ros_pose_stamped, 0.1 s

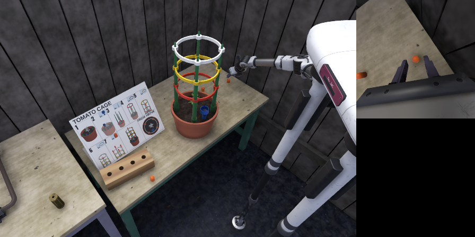R 919 271 73, 47 23 -85, 42 -91 -1, 42. Base. Camera -490 553 1153, 67 5 -74, 7 -100 0
pose: {position: {x: 0.9192, y: 0.2713, z: 0.0728}, orientation: {x: -0.939, y: -0.206, z: -0.267, w: 0.066}}
gripper: {position: 0.0416}
base: {forward: 0.0000, left: 0.0000, turn_left: 0.000}

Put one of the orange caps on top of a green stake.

pose: {position: {x: 0.9200, y: 0.2734, z: 0.0658}, orientation: {x: -0.939, y: -0.206, z: -0.267, w: 0.066}}
base: {forward: 0.0001, left: 0.0000, turn_left: 0.000}
